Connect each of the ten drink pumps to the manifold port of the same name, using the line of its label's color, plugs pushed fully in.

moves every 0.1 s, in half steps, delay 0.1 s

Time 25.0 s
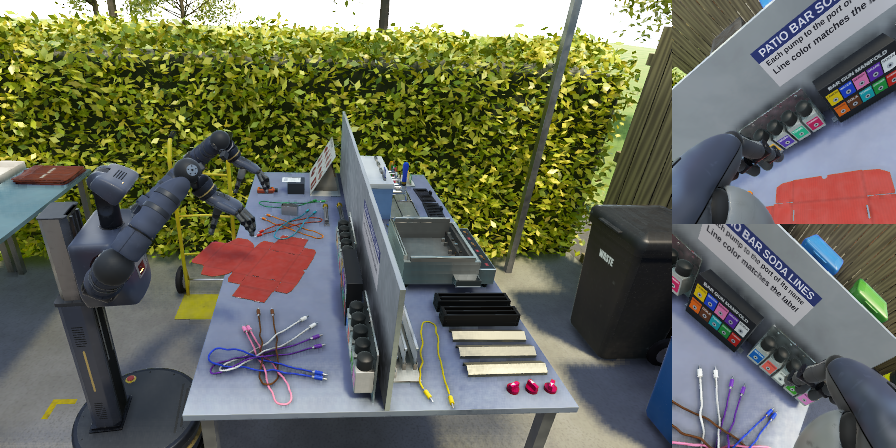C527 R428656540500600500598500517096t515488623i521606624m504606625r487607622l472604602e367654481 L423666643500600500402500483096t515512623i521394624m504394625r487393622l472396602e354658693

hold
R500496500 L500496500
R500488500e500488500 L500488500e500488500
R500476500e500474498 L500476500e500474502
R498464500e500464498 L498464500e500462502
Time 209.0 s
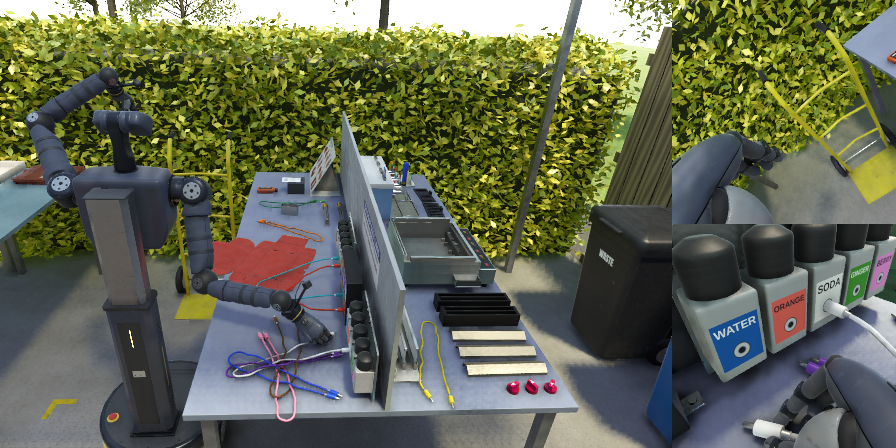C527 R503768555548578540561503421001t516535624i516557625m507543570r491540562l480539556e389733582 L277624729500600500507500400096t515512623i521394624m504394625r487393622l472396602e220615665

R500502500m500500497r499500497l500500498
R497486504502496498500
R494468509503490494500m500500497r500501497l500500498
R491456519506482489500t503527489i505473487m500500497l500501498
R487456528511476486500t502519493i503481492r500501498
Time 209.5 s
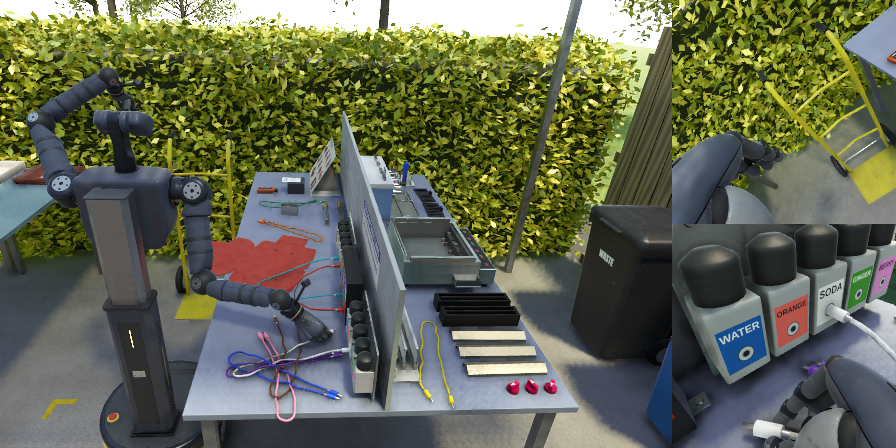C527 R503765556548577542564502423001t515535624i516557626m507544566r490540558l479540553e387733580 L277624729500600500507500400096t515512623i521394624m504394625r487393622l472396602e220615665

R486458536513474484500t503517494i503482493m500501498r500501498
R487460542513476486500t503516495i503484494m500501498r500501499l500501499e480500499
R488462547512482488500t503518494i503482493r500502499e493516529
R489464549510488492500t503517494i503484494e500526545
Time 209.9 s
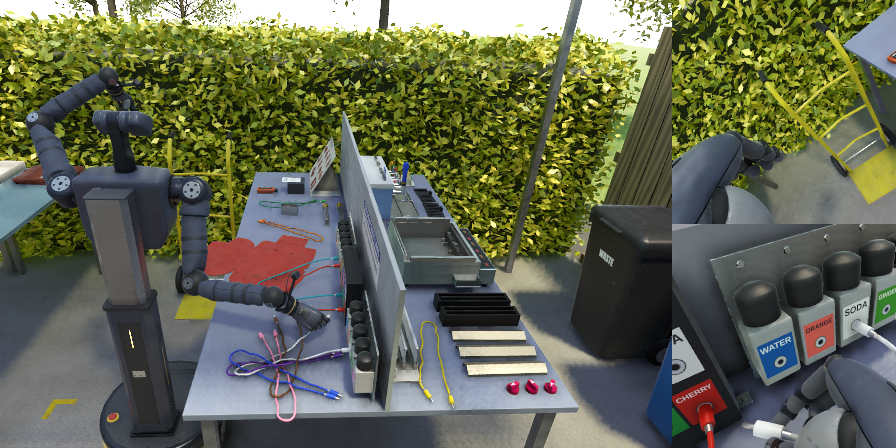C527 R499755564547568557577501436002t514534624i516557626m507545563r490542556l478541551e382731577 L277624729500600500507500400096t515512623i521394624m504394625r487393622l472396602e220615665

R491466549507492493500t503519493i503482493e497520538
R491468549507494493500t504522491i504479491e499518538
R493470550507496495500t504525490i504476489e504520547
R497472552507500497500t505528488i505473487e503518541
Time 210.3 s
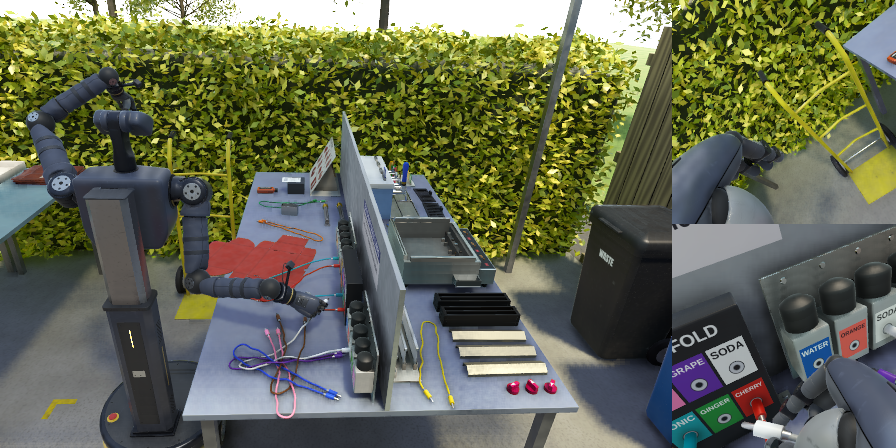C527 R497747576546561564581500442002t514534624i516557626m507545562r490543556l478542551e381736586 L277624729500600500507500400096t515512623i521394624m504394625r487393622l472396602e220615665

R503472555505502497500t505531486i506470485e500514535
R505474556502506498500t506534483i507467482
R507476554500512500500 L500500500
R508480548499518504500
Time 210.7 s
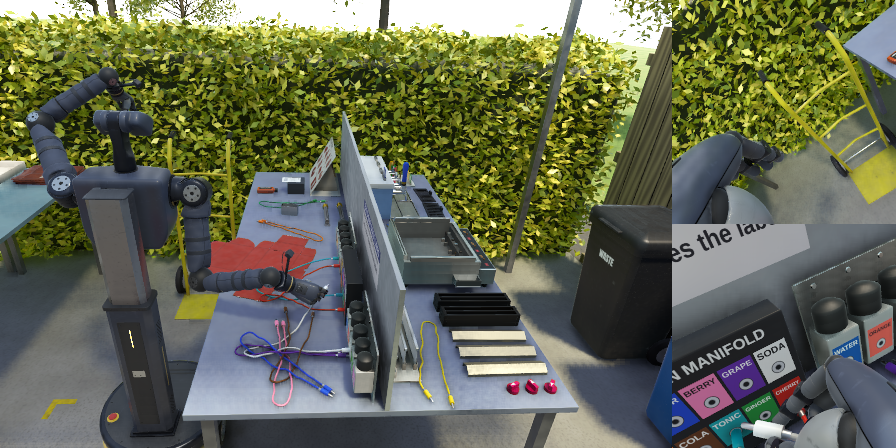C527 R497741588549558565580500440001t514535624i516557626m507545562r490543556l478542551e381740595 L277624729500600500507500400096t515512623i521394624m504394625r487393622l472396602e220615665

R507484532497524508500t506533484
R506488513492530509500
R503494496492534511500
R500498486492534511500
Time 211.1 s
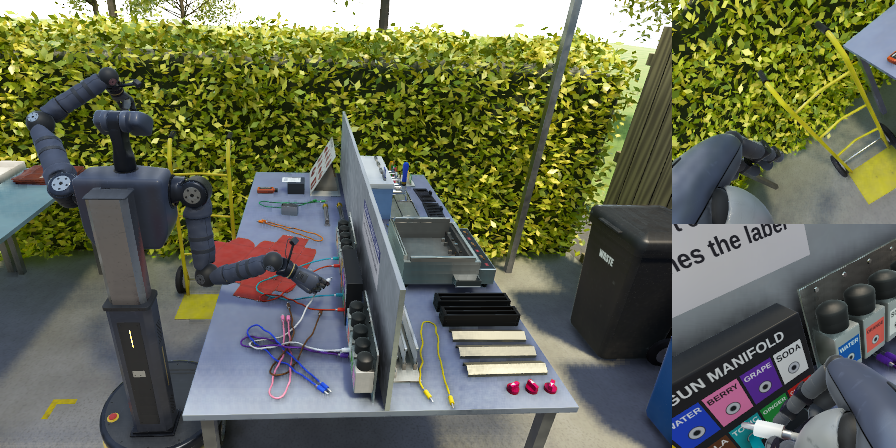C527 R499737594557562554568501426001t514535624i516557626m507545562r490543556l478542551e384742608 L277624729500600500507500400096t515512623i521394624m504394625r487393622l472396602e220615665

R499500482492534511500
R499500480492534513500
R500502478494534513500
R500502478494534513500
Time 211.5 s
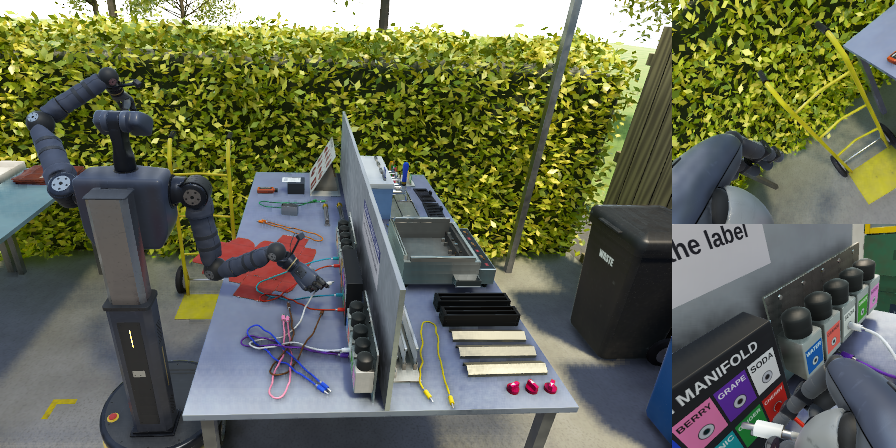C527 R499737590563570534546501411001t514535624i516557626m507545562r490543556l478542551e390743619 L277624729500600500507500400096t515512623i521394624m504394625r487393622l472396602e220615665

R502504476493534515500
R502502474496534513500t506530486i506470485
R505502472496534513500t505524490i504476489m500501500
R509504473496532513500t505516495i503484494m500501499r499501499l500501499
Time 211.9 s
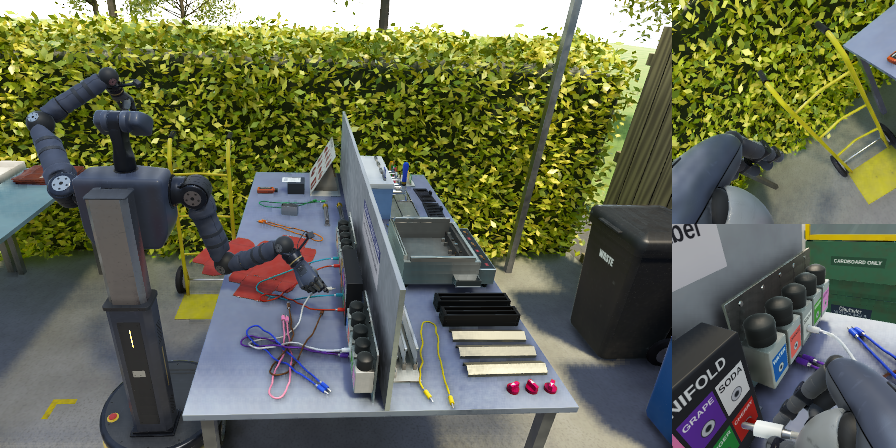C527 R499738584562577515521501402001t515535624i516557626m507545562r490543556l478542551e398740628 L277624729500600500507500400096t515512623i521394624m504394625r487393622l472396602e220615665

R522506481498522510500t504516495l500501500
R532506489499512506500
R523502496t503517494m500500501
hold
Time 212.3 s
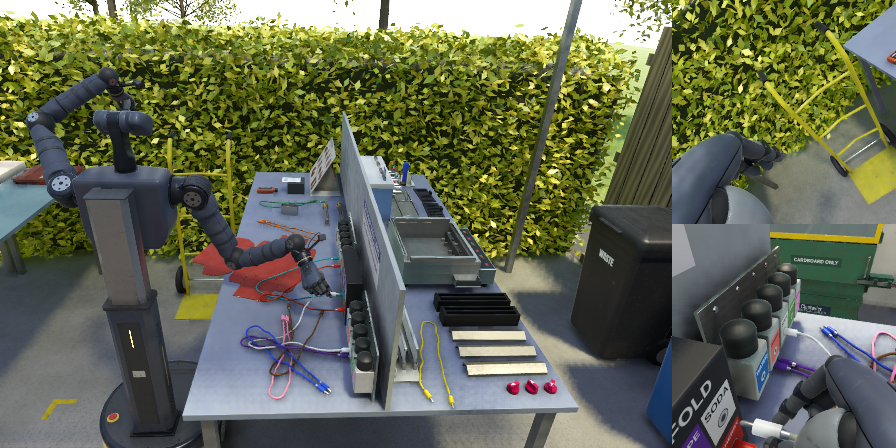C527 R503739579558582503504501400003t516534624i517558626m507546562r489544555l478542550e407737631 L277624729500600500507500400096t515512623i521394624m504394625r487393622l472396602e220615665

hold
hold
hold
R508506501501500496500
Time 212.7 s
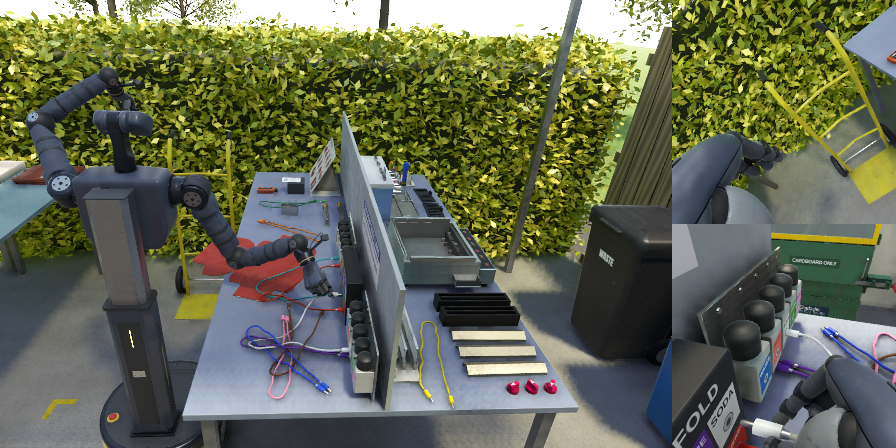C527 R504739579558582502503500400002t516534624i517558626m507546563r489544555l478543551e408737631 L277624729500600500507500400096t515512623i521394624m504394625r487393622l472396602e220615665

R515510505499500492500
R517506505499500494500
R516500503
R516498501
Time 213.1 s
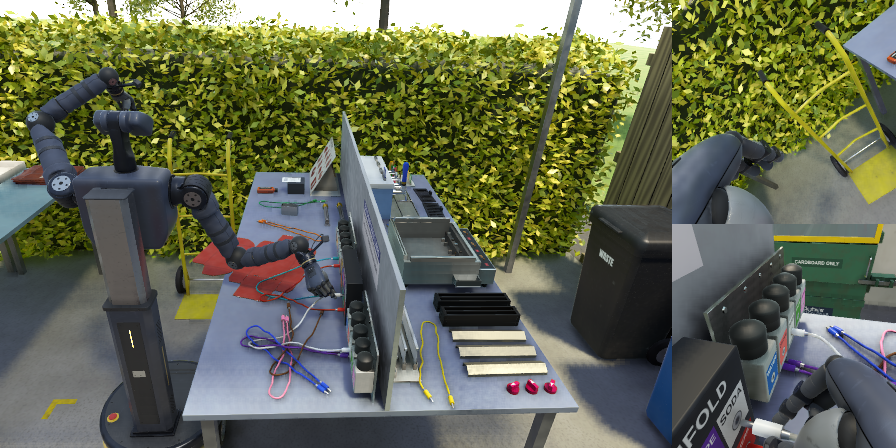C527 R507741580561579502503500400002t516534624i517558626m507546563r489544555l478543551e408737631 L277624729500600500507500400096t515512623i521394624m504394625r487393622l472396602e220615665

R516500503
R511500504t504518493i502482493r500500501
Rt505522492i503479491
R508500503t506525490i504475489
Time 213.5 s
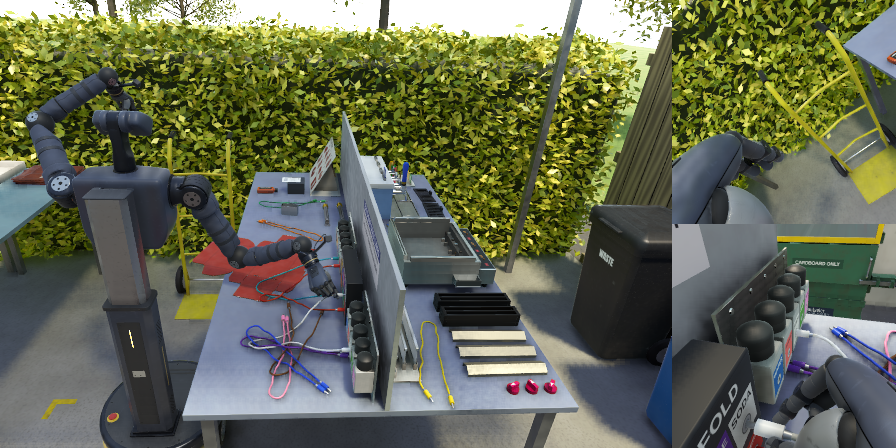C527 R509740580561579502503500400002t514535624i516558626m507546563r489544555l478543551e410736631 L276624729500600500507500400096t515512623i521394624m504394625r487393622l472396602e220615665

Rt507528488i506472487
Rt507532485i506468483
Rt507533484i506466482
R508500501i507467482
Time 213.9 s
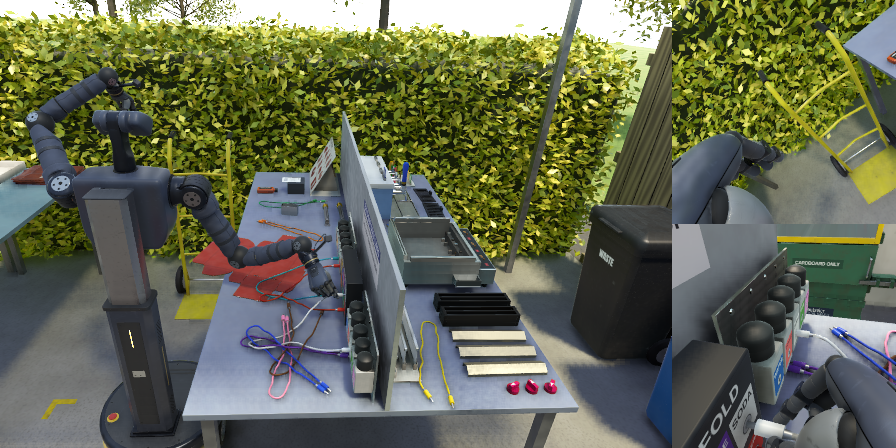C527 R509740580561579502503500400001t514535624i516558626m507546563r490544556l478543551e410736631 L277624729500600500507500400096t515512623i521394624m504394625r487393622l472396602e220615665

R512500502t508533484
R513500504
hold
hold
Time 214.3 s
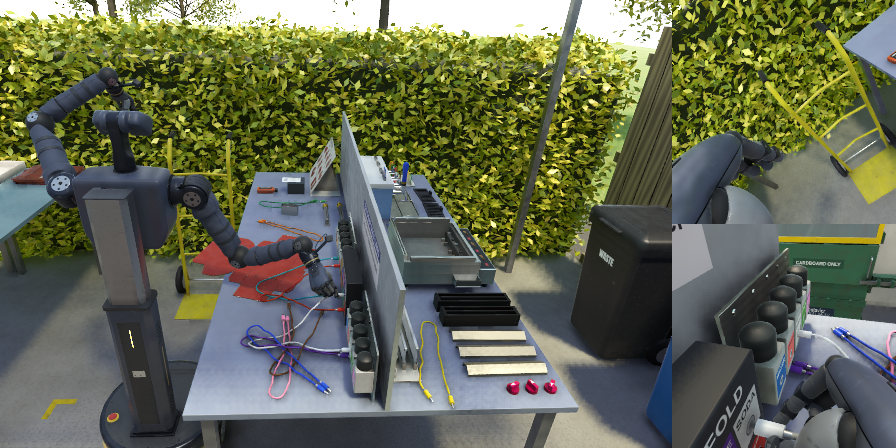C527 R510740580561579502503500400001t514536624i516558626m507546563r490544556l478543551e411735631 L277624729500600500507500400096t515512623i521394624m504394625r487393622l472396602e220615665

hold
hold
hold
R500500502500502498500t504517494i503482493
R493502503500504498500t501500500i500499500
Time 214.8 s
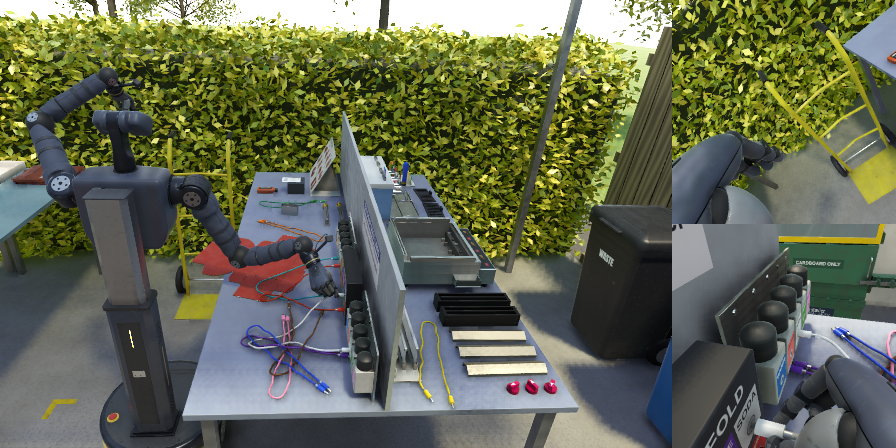C527 R510740580561579502503500400001t514536624i516558626m507546563r490544556l478543551e411735631 L276624729500600500507500400096t515512623i521394624m504394625r487393622l472396602e220615665

R493502503500504500500t500499500i500502500
Rt499498500i500503500
Rt499498499
hold
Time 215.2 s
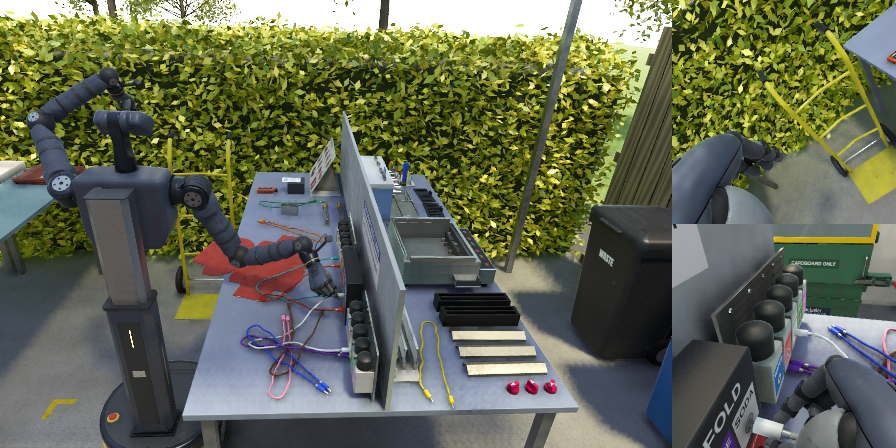C527 R510741580561579500501500400005t515533624i516561626m507546563r490544556l478543551e410736632 L277624729500600500507500400096t515512623i521394624m504394625r487393622l472396602e220615665

hold
hold
hold
Rt500501501
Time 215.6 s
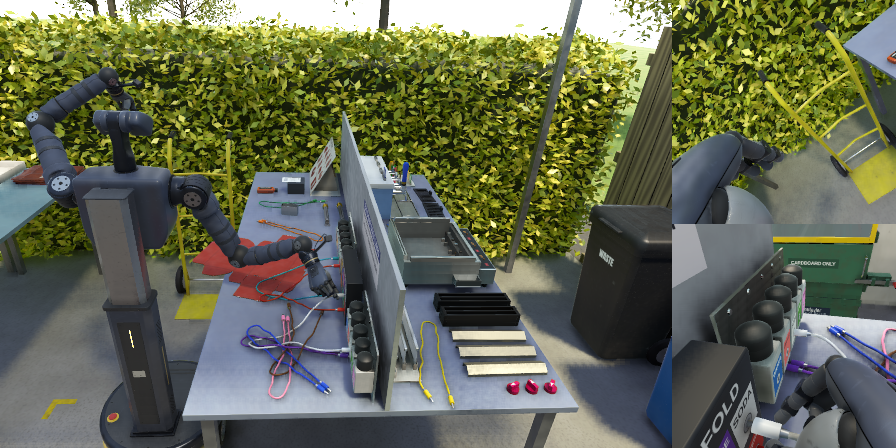C527 R509741580561579500501500400007t514532623i516562626m507546563r490544556l478543551e410736632 L277624729500600500507500400096t515512623i521394624m504394625r487393622l472396602e220615665

Rt501502501i501493499m499498512r500497510l501496509
hold
Rt501504500i500498499
Rt500501500i500497499m500500503
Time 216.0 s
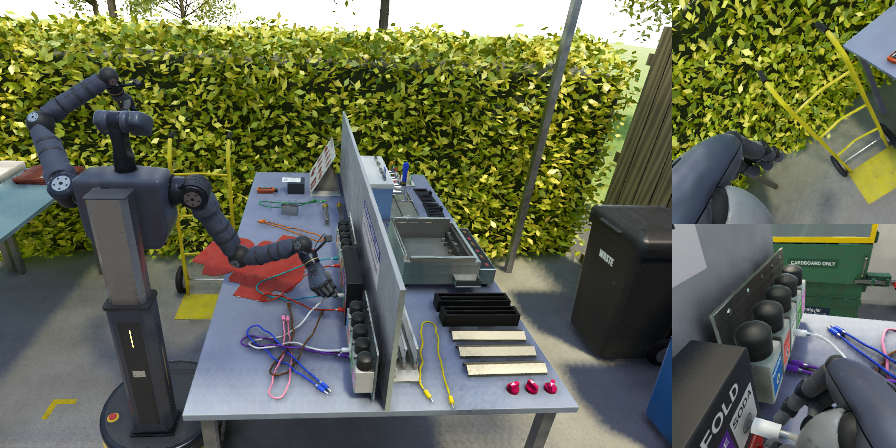C527 R509741580561579500501500400003t515533624i516560626m506543571r490541563l478539557e410736632 L277624729500600500507500400096t515512623i521394624m504394625r487393622l472396602e220615665

Rt501513496i502485495m500500499r500500499l500501499
Rt503525490i505472488m500500497r500500497l501500497
Rt504533484i507465481l501501497
Rm500500497r500500497
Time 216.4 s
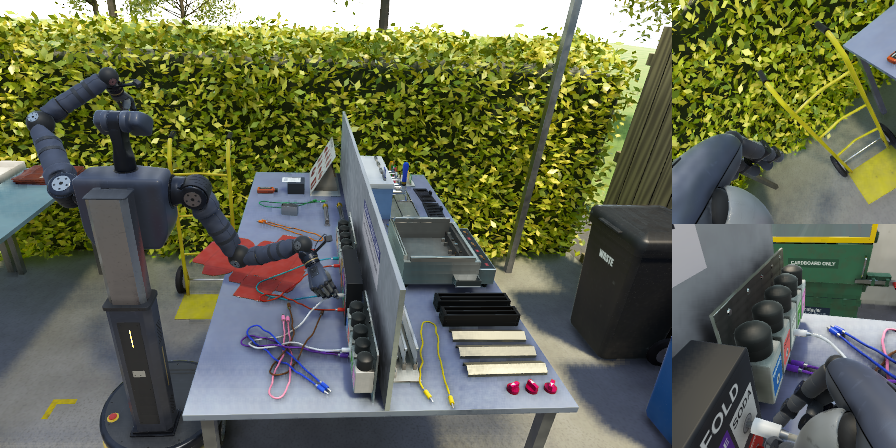C527 R509741580561579500501500400001t515535624i516559626m506544574r490541565l478539559e410736632 L277624729500600500507500400096t515512623i521394624m504394625r487393622l472396602e220615665

Rt504533484m500500497r500500497l501501497
Rt504532484i507466481m500500497
R504500503500504500500m500500497r500500497e505498497
R507498505500512500500m500500497r500501497l500500498
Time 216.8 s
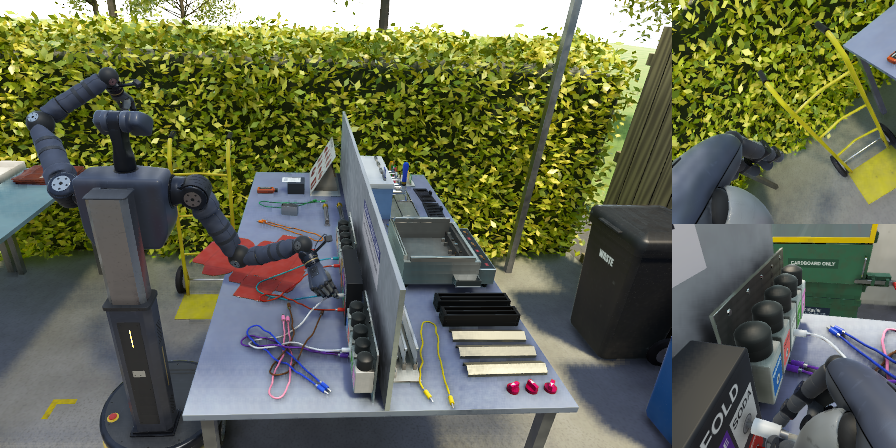C527 R509741580561579500500500400000t515536624i516558626m506544570r490541561l479540555e410736632 L277624729500600500507500400096t515512623i521394624m504394625r487393622l472396602e220615665

R513498508500516500500
R522500512500520500500m500500497r500501497l500500498
R528500515500520500500
R530500515500516498500m500500497r500501498l500501499
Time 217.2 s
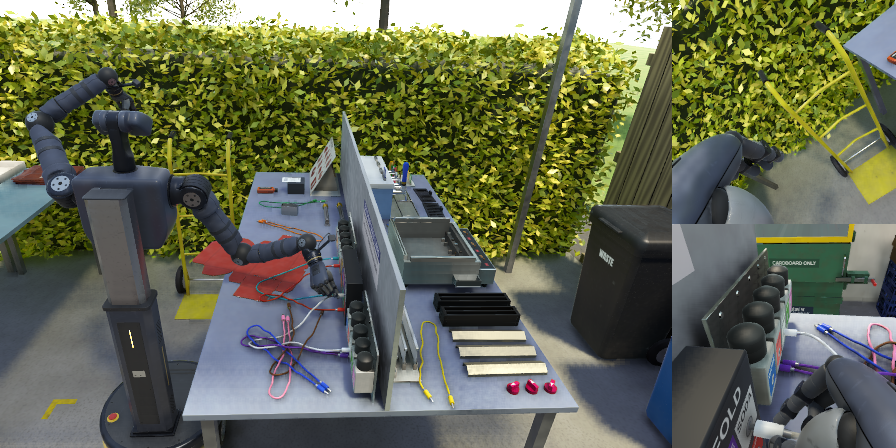C527 R510740581560579492488500401000t511537623i516559626m506544567r490541558l479540553e414733635 L276624728500600500507500400096t515512623i521394624m504394625r487393622l472396602e220615665

R532502514500508498500
R534502516
R531502518t510527487m500501498r500501499l500501499
hold
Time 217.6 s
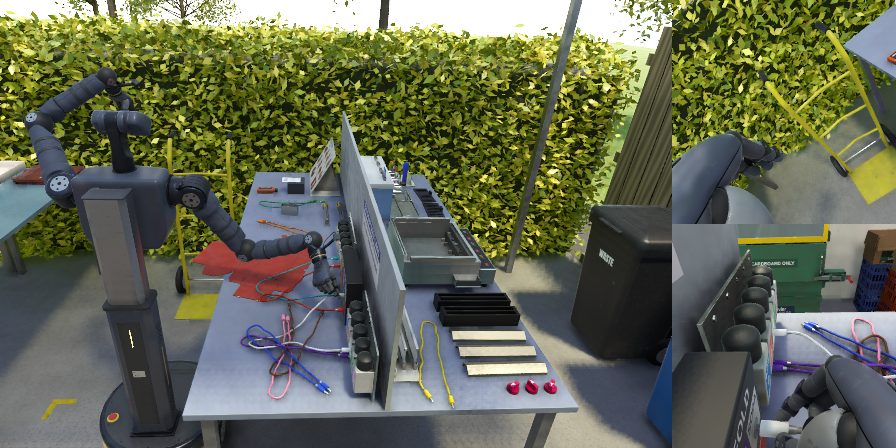C527 R512740582559580487478500402000t508542621i515563626m506544564r490542556l478541552e417731637 L276624728501600500507500400096t515512623i521394624m504394625r487393622l472396602e220615665

hold
Rt510522489 L510500504
hold
R527504511500496498500 L511500504
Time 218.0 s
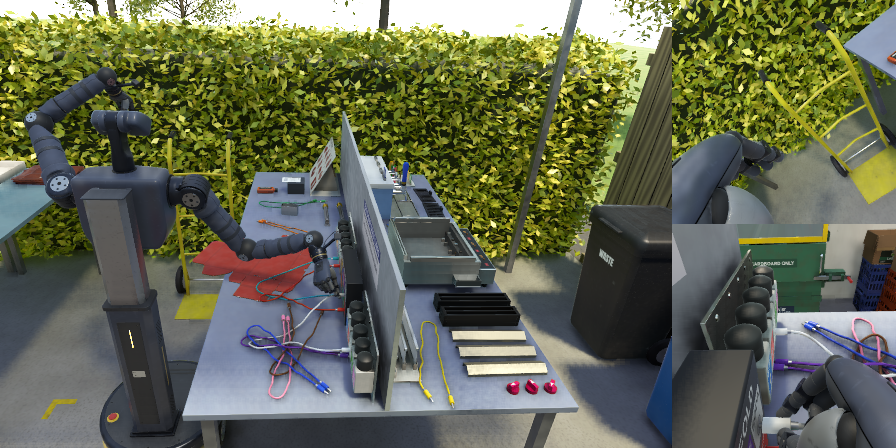C527 R512740582559580487478500402000t508545620i515566627m506545562r490543556l478542551e418731637 L275624728501600500507500400096t515512623i521394624m504394625r487393622l472396602e220615665

R528502513
R526502513
L510500504
R522502512
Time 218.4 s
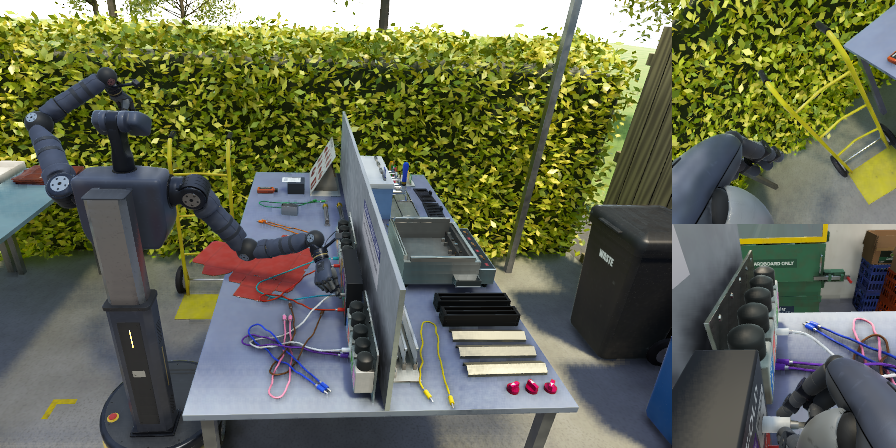C527 R513740583559580486478500402000t509546620i514567627m506545562r490543556l478542551e418730637 L276624728500600500507500400096t515512623i521394624m504394625r487393622l472396602e220615665

hold
hold
R506506501500484498500t509519490
R493508491500476498500t509518491i508458481
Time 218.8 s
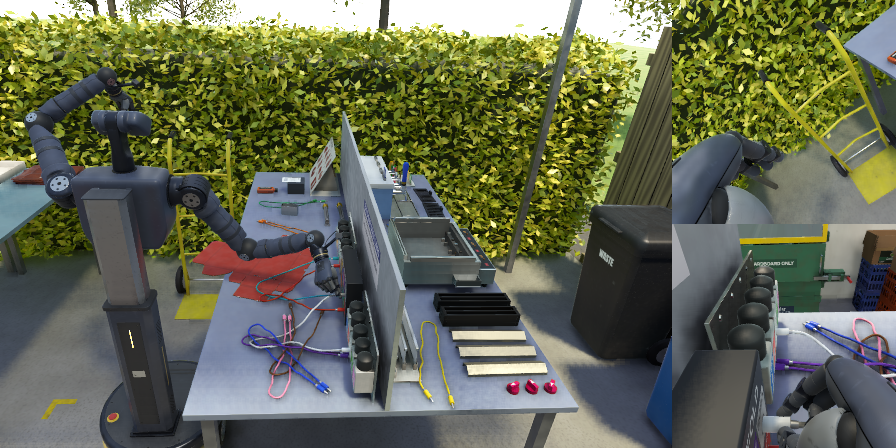C527 R513740583559580486478500402000t509546620i514567627m506545562r490543556l478542551e418730637 L276624728500600500507500400096t515512623i521394624m504394625r487393622l472396602e220615665

R493506491500484498500
Rt506521490i507462483
R508506503
R513506506500502500500i506465484 L502500500
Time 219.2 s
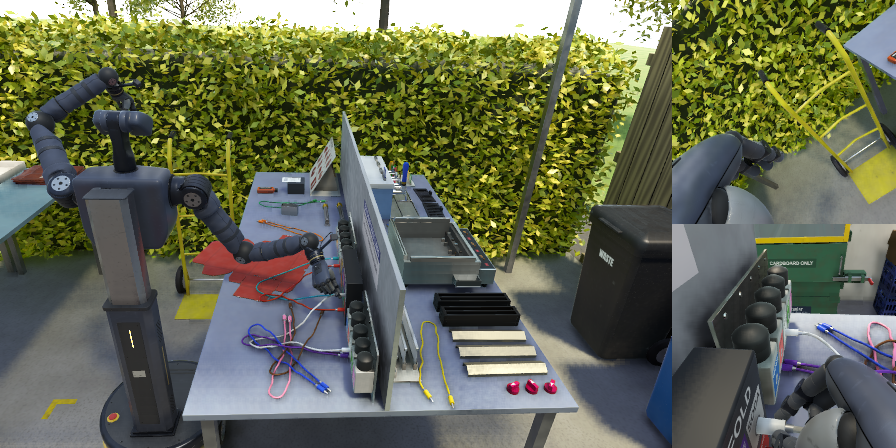C527 R512740581561579493488500401000t512541622i516563627m506545562r490543556l478542551e414733635 L277624729500600500507500400096t515512623i521394624m504394625r487393622l472396602e220615665

R513506506
Rt506523488
R511506506t506523489 L506500501
hold
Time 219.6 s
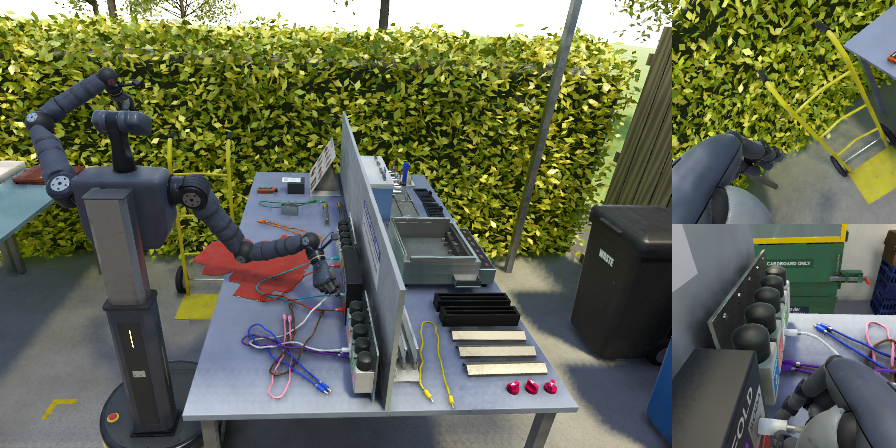C527 R512740581561579492487500401000t511542621i515563627m506545562r490543556l478542551e415732636 L276624729500600500507500400096t515512623i521394624m504394625r487393622l472396602e220615665

R511506504500496500500t505517493i505473490
R508506499500490500500t501506498i501490498
R505506495500482500500t500499500i500501500
R502504490500480500500t500498500i500502500
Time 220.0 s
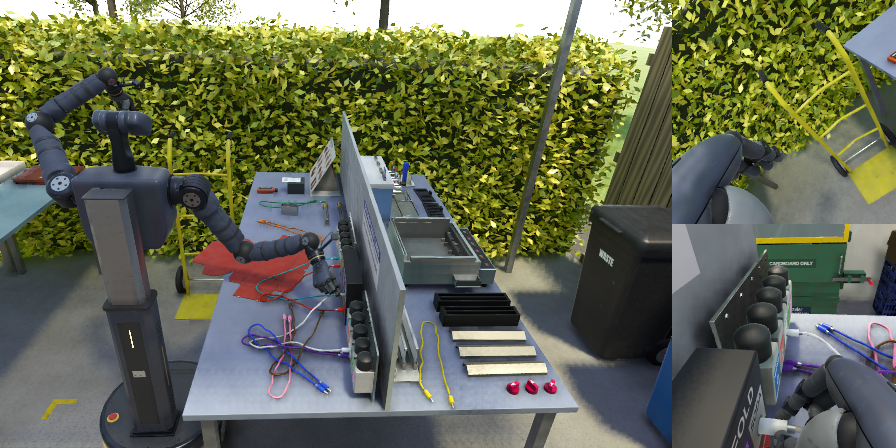C527 R512740582561579493488500401000t511542621i515564627m506545562r490543556l478542551e415733635 L276624729500600500507500400096t515512623i521394624m504394625r487393622l472396602e220615665

R500504488500480500500t500497500i500503500
Rt500497500i500504499
R499502494500496500500t503493501i500502499m500499505r500498504l500499504
Rt504491502i500499499m500499504r500499504l500499503
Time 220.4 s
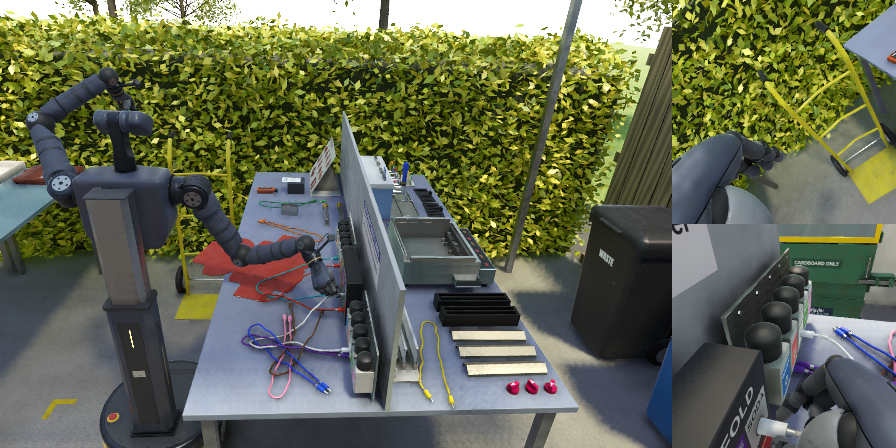C527 R512740581561579501502500400004t510537622i515567627m506545562r490543556l478542551e412734632 L277624729500600500507500400096t515512623i521394624m504394625r487393622l472396602e219615665

Rt505491502m500499508r500498507l501498506
Rt502496501i500497499m500500503l500500503
Rt501500501m500500502r500500504l500500503
R492494499500504500500m500499504r500500502l500500502
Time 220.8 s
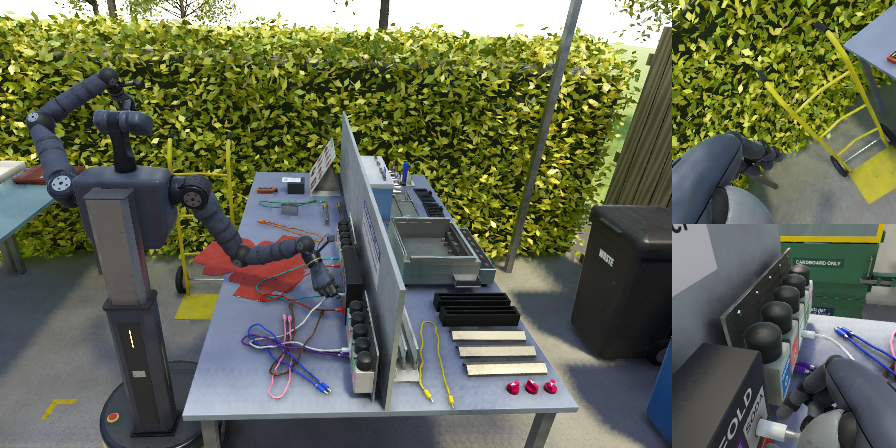C527 R512740580561579502502500400012t515528624i515567626m506544568r490541561l478540555e412735632 L277624729500600500507500400096t515512623i521394624m504394625r487393622l472396602e220615665

R482486501500514500500r500500502e499500508
R473478503500524500500
R463470502500530500500m500501502r500500502l501500501
R463468502500530500500
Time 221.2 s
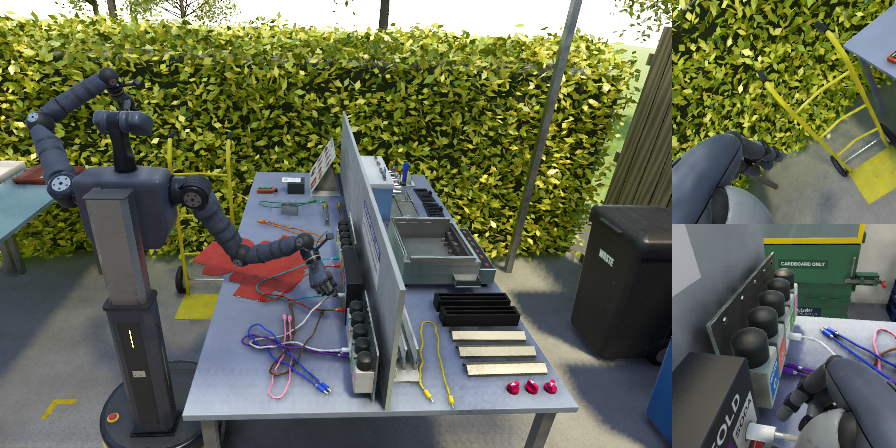C527 R509737580561579495492500400010t515529625i515565625m506542572r490541565l478540558e412734634 L277624729500600500507500400096t515512623i521394624m504394625r487393622l472396602e220615665

R469474501500526500500
R480484499500518500500m500501501l500499501
R492492499
Rm500500501
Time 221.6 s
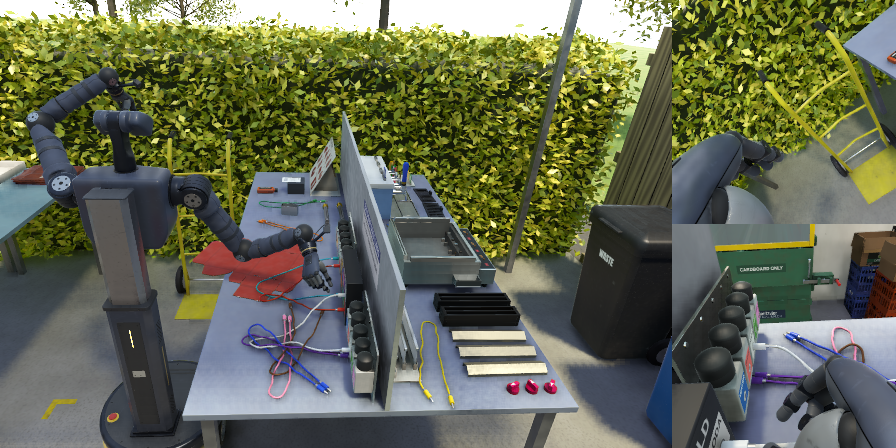C527 R502732580560579484474500404010t515529625i515565625m506543574r490541566l479540559e413732639 L277624729500600500507500400096t515512623i521394624m504394625r487393622l472396602e220615665

hold
hold
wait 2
B494500500
B483500500
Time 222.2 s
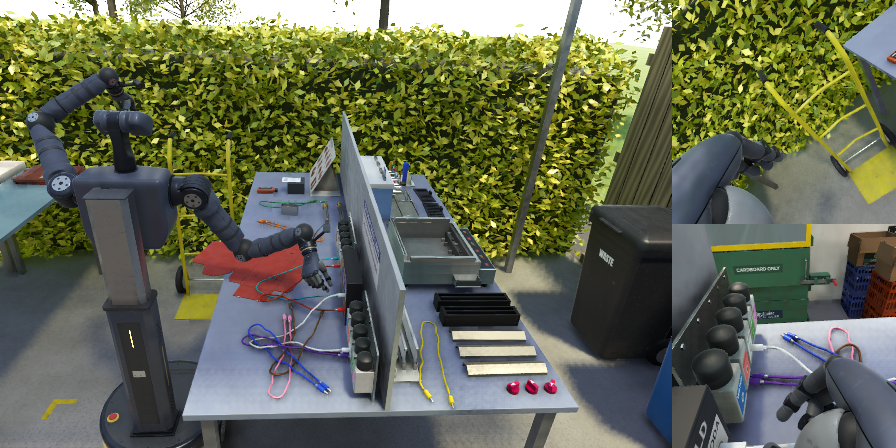C527 R502732580559579484473500404010t515529625i515565625m506543574r490541566l478539560e414732639 L277624729500600500507500400096t515512623i521394624m504394625r487393622l472396602e220615665

B471500500
B461500499
B452500499
B445500499
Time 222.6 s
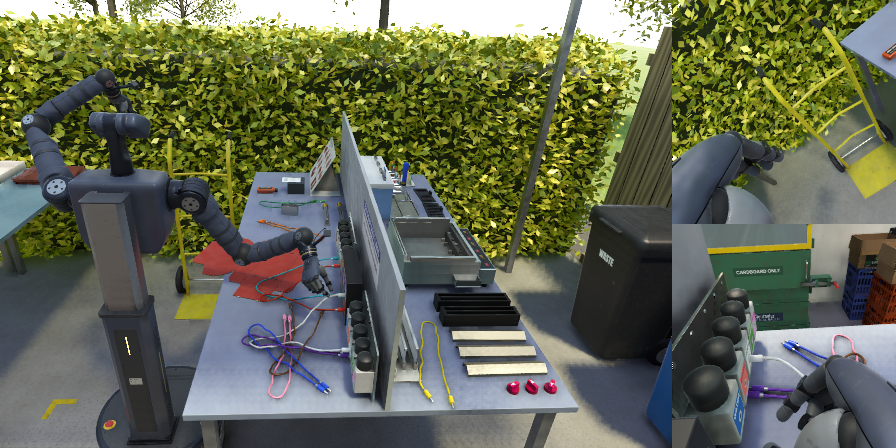C527 R502731569559579483473500404010t515529625i515565625m506543574r490541566l478539560e414732628 L277624718500600500507500400096t515512623i521394624m504394625r487393622l472396602e220615653

B440500499
B437500499
B437500499
B438500499
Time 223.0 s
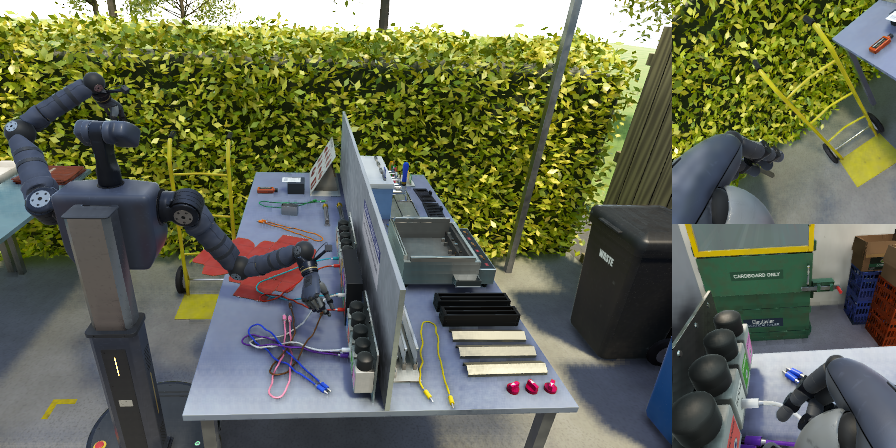C527 R504732542559579483473500404010t515529625i515565625m506543574r490541566l478539560e416732602 L280624691500600500507500400096t515512623i521394624m504394625r487393622l472396602e222615628

B442500499
B448500500
B455500500
B464500500
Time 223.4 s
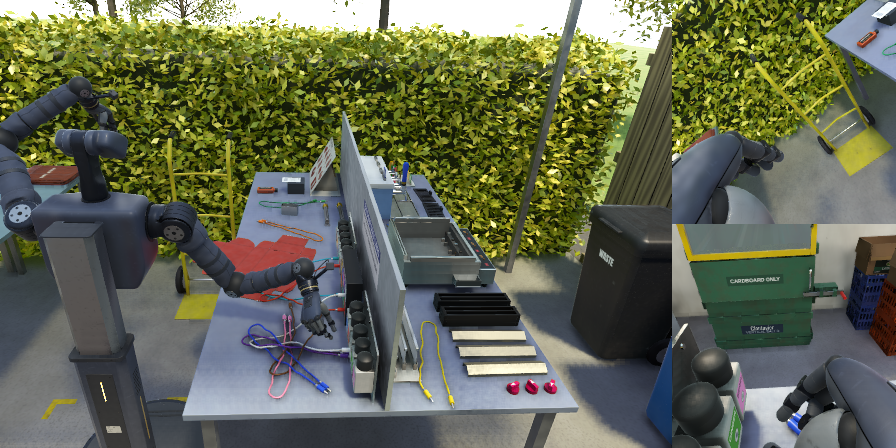C527 R506732518559579484473500404010t515529625i515565625m506543574r490541566l478539560e418732576 L281624667500600500506500400096t515512623i521394624m504394625r487393622l472396602e224615602

B476500500
B488500500
hold
hold
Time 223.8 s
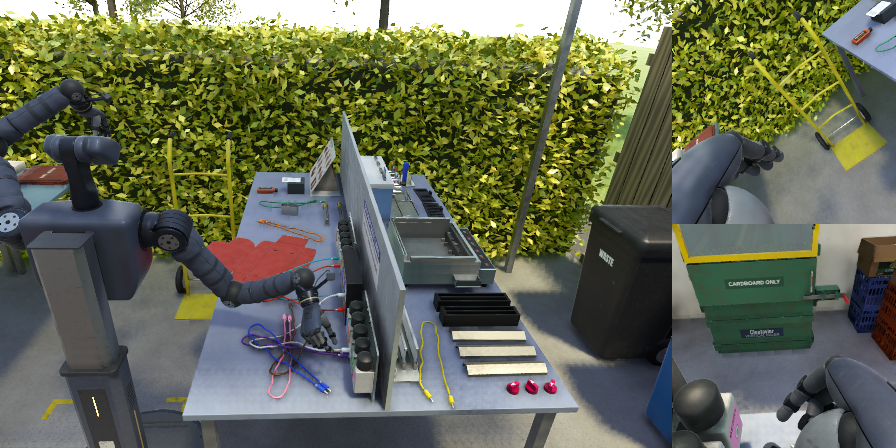C527 R507732503559579484473501404010t515529625i515565625m506543574r490541566l478539560e419732564 L282623652500600501506501400096t515512623i521394624m504394625r487393622l472396602e225615590

hold
hold
hold
hold
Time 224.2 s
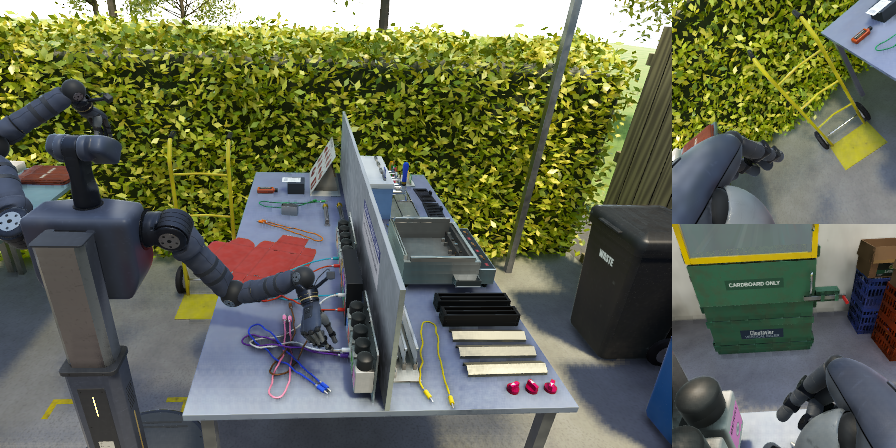C527 R507731504559579483473500404010t515529625i515565625m506543574r490541566l478539560e419732564 L282624655500600500506500400096t515512623i521394624m504394625r487393622l472396602e225615591

hold
hold
R492520499500508500500
R485544495500518500500
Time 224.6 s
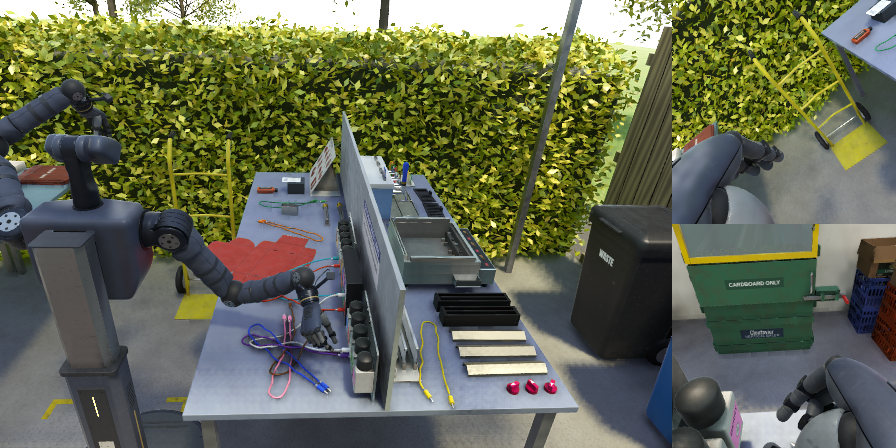C527 R507732504559579483473500404010t515529625i515565625m506543574r490541566l478539560e419732564 L282624654500600500506500400096t515512623i521394624m504394625r487393622l472396602e225615590

R479564494500526500500
R475576494500532500500
R474582496500534500500
R474580496500532500500e492504501
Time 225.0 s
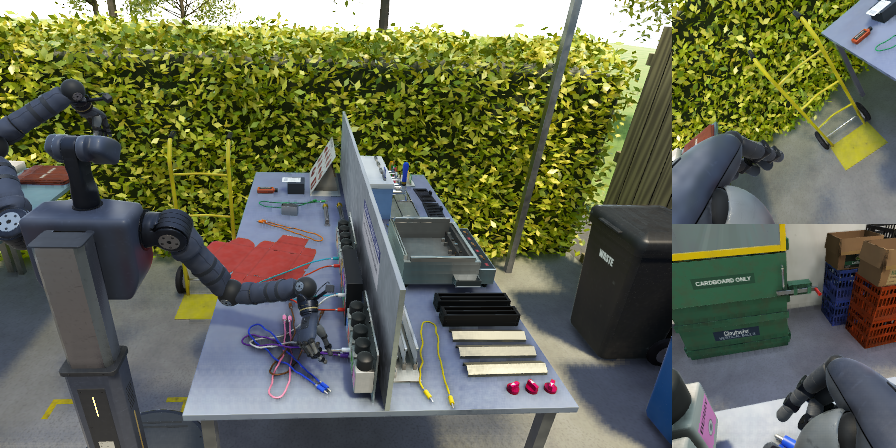C527 R502745502555579473455500411010t515529625i515565625m506543574r490541566l478539560e415733567 L282624654500600500506500400096t515512623i521394624m504394625r487393622l472396602e225615590

R477568494500526500500
R483550493500520502500
R490526496500512502500
hold
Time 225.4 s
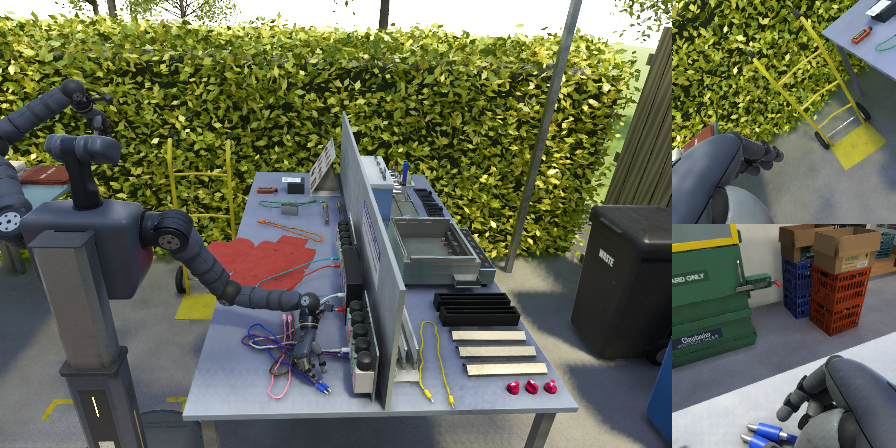C527 R497760501548579462438500421010t515529625i515565625m506543574r490541566l478539560e414734567 L282624654500600500506500400096t515512623i521394624m504394625r487393622l472396602e225615590

R500500500
hold
R496500499
R483506495500494498500
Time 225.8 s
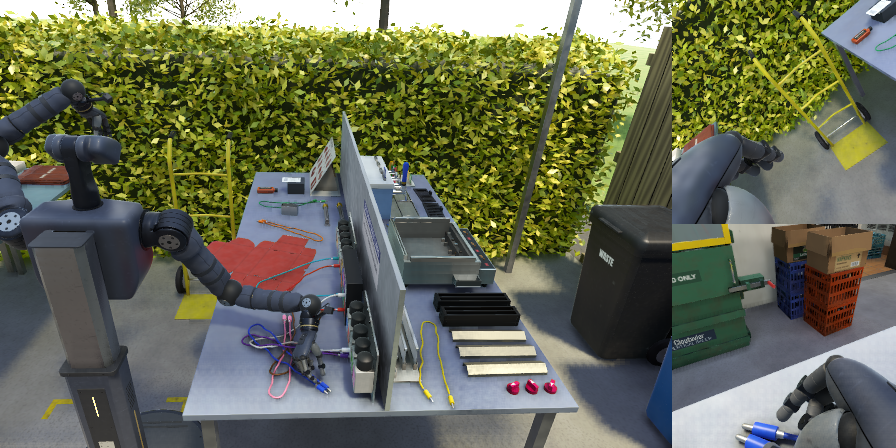C527 R496761501547579461437500423010t515529625i515565625m506543574r490541566l478539560e415734567 L282624654500600500506500400096t515512623i521394624m504394625r487393622l472396602e225615590

R469512491500490498500
R473516491500492500500
R483520495500496500500
R492522497500498500500
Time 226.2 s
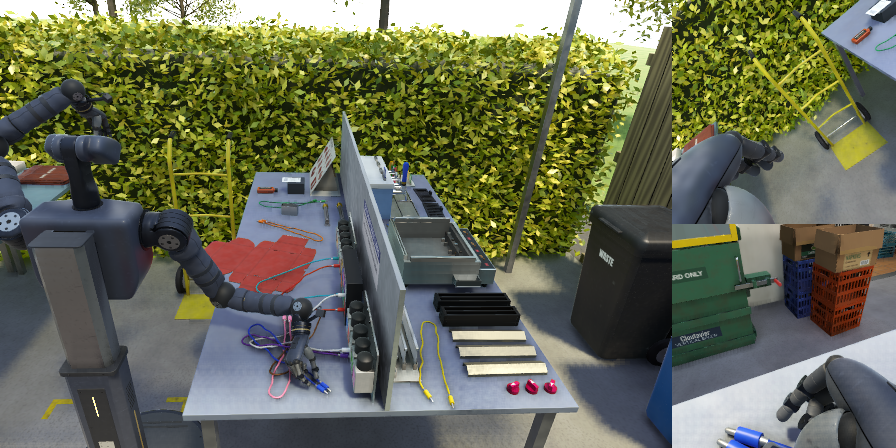C527 R491764499550579464441500419010t515529625i515565625m506543574r490541566l478539560e408736567 L282624654500600500506500400096t515512623i521394624m504394625r487393622l472396602e225615590

R498522498
R497516495
R492508488
R487502483
